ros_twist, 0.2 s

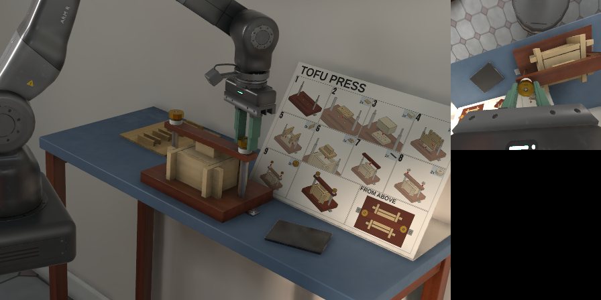R 524 -112 152, 0 0 -100, -15 99 0, 32. Camera -157 -1283 698, 44 81 -39, 89 -45 7

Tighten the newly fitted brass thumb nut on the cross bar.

twist: {linear: {x: 0.000, y: 0.000, z: 0.000}, angular: {x: 0.00, y: 0.00, z: 0.00}}
gripper: {position: 0.044}
